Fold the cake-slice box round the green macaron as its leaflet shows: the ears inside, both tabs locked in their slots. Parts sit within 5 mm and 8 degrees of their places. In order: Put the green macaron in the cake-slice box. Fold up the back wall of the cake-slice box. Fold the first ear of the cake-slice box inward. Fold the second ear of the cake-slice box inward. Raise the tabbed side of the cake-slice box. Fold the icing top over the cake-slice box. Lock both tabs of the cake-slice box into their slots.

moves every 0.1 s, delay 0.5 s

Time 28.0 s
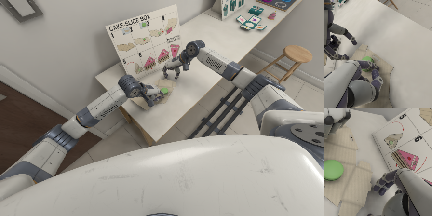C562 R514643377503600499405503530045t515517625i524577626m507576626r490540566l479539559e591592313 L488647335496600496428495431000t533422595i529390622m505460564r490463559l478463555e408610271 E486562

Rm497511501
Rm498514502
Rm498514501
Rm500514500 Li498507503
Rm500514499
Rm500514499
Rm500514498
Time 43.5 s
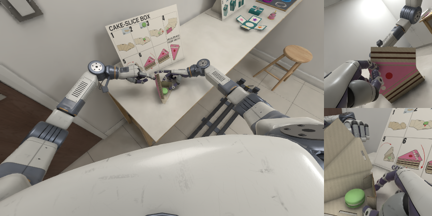C562 R509647362446571455419469550076t528525623i524579626m504653602r490540566l479539559e589607302 L478628353554583509418555486000t533422595i529391621m505460564r490463559l478463555e403604274 E486562

L507511502499499509500
L502511500499500508500i500501500
L496511496499500507500
L492510493500500506500
L488509491500500505500i501502501
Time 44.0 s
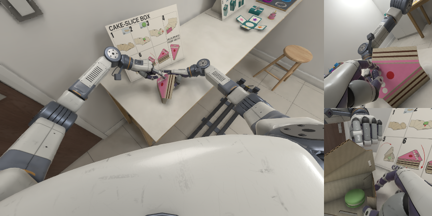C562 R509647362446571455419469550076t528525623i524579626m504653602r490540566l479539559e589607302 L488629358536593503407536492000t533422595i528390621m505460564r490463559l478463555e411595287 E486562

L487508491500500504500
L488507492499500503500
L490506493499500503500
L492505495
L493505497500500503500e493496498
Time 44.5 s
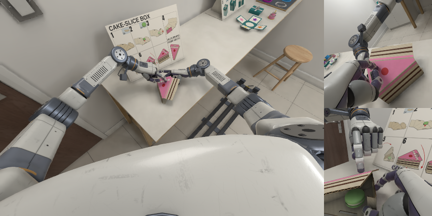C562 R509647362446571455419469550076t528525623i524579626m504653602r490540566l479539559e589607302 L488633357524597502403524491000t533422595i528389621m505460564r490463559l478463555e411594288 E486562

L495505499i500503501
hold
L500503501
hold
hold
